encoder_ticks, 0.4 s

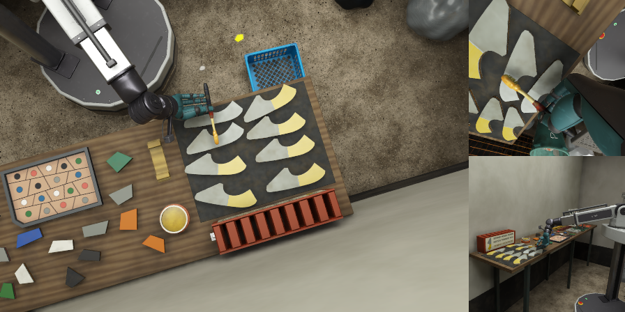R joints 29 74 92 36 -68 108, 652 -170 869, 76 57 -32, -35 -7 -93, 6, tips 15 37 122, 21 58 122, 4 56 123, -13 54 119, -28 55 107. Torso joints 698. Base. Camera 837 -359 2144, -4 8 -100, 90 44 0
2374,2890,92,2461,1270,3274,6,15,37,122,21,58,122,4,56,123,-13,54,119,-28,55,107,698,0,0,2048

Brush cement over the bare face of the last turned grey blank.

2341,2874,112,2456,1301,3288,0,15,52,116,21,51,120,4,50,120,-12,52,118,-27,55,107,698,0,0,2048
